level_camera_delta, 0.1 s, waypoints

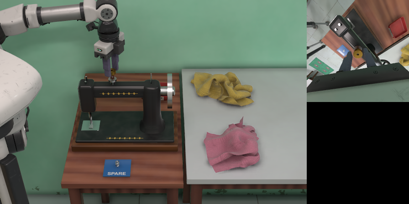R -156 934 1414, 0 100 0, 48 0 88, 35. Camera 1212, -1 60 80, 100 2 0

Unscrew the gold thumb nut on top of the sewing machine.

R500500500500501500501
